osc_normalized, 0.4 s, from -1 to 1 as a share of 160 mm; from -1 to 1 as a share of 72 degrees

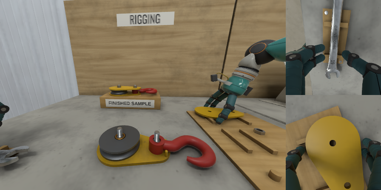R 574 -253 16, 11 38 -92, 96 -29 0, 118, tips 0 -69 146, 12 66 147, -12 67 147. L 334 356 45, 0 0 -100, 100 1 0, 34, tips 0 26 145, 12 -25 147, -12 -25 146. Base. Head 4 14. Camera 201 6 174, 97 7 -24, 7 -100 0

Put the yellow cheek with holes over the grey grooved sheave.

[0.000, -0.001, -0.004, 0.048, -0.012, -0.001, -0.85, 0.000, 0.014, 0.000, 0.000, 0.000, 0.000, 0.000, -0.009, 0.000, 0.000, 0.000, 0.000, 0.000, 0.000, 0.000, 0.45, 0.000, 0.000, 0.000, 0.000, 0.000, 0.000, 0.000, 0.000, 0.000, 0.000, 0.000, 0.000, 0.000, 0.000]
